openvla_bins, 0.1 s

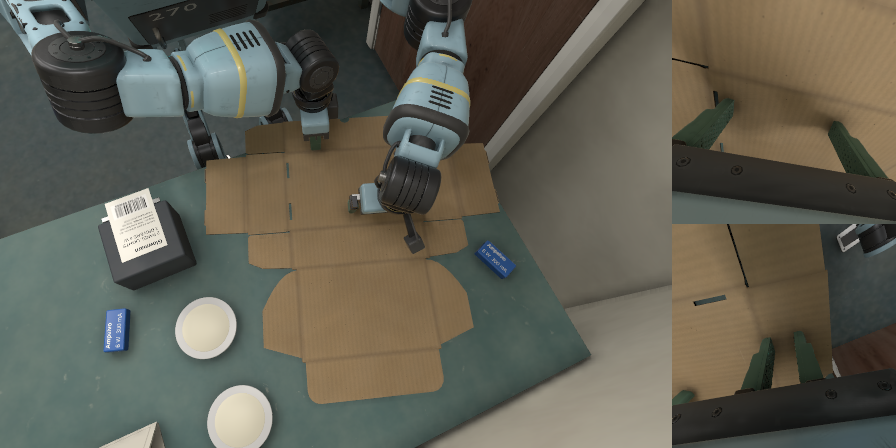R -44 -176 826, -2 38 93, -12 -92 37, 24. L 90 -37 783, -7 9 99, -99 9 -8, 110. Base. Camera 738, 5 -33 -94

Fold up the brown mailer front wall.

123 129 127 128 127 123 56 127 126 129 128 127 124 255 128 128 128
